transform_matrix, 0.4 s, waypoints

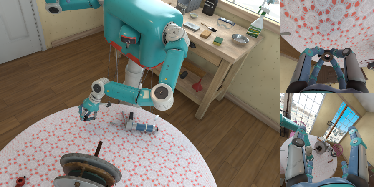R 380 -144 630, 31 95 -7, 91 -32 -27, 126, tips 0 -73 123, 72 0 123, 0 72 123, -72 0 123. L 496 141 101, 38 -14 -91, -24 94 -25, 26, tips 0 19 122, 19 0 122, 0 -20 122, -20 0 122. Camera 856 741 986, -56 -43 -70, -70 70 13
right matrix: 0.279 0.909 0.310 0.380 -0.020 -0.317 0.948 -0.144 0.960 -0.271 -0.070 0.630; gripper: 0.126; thumb: 0.000 -0.073 0.123; index: 0.072 0.000 0.123; middle: 0.000 0.072 0.123; ring: -0.072 0.000 0.123
left matrix: -0.894 -0.238 0.379 0.496 -0.311 0.940 -0.142 0.141 -0.322 -0.245 -0.914 0.101; gripper: 0.026; thumb: 0.000 0.019 0.122; index: 0.019 0.000 0.122; middle: 0.000 -0.020 0.122; ring: -0.020 0.000 0.122

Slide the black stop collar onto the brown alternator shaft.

right matrix: 0.279 0.909 0.310 0.379 -0.020 -0.318 0.948 -0.144 0.960 -0.270 -0.070 0.630
left matrix: -0.653 -0.451 0.609 0.493 -0.652 0.744 -0.148 0.161 -0.386 -0.493 -0.779 0.129; gripper: 0.011; thumb: 0.000 0.004 0.114; index: -0.002 0.000 0.111; middle: 0.000 0.002 0.111; ring: 0.002 0.000 0.111
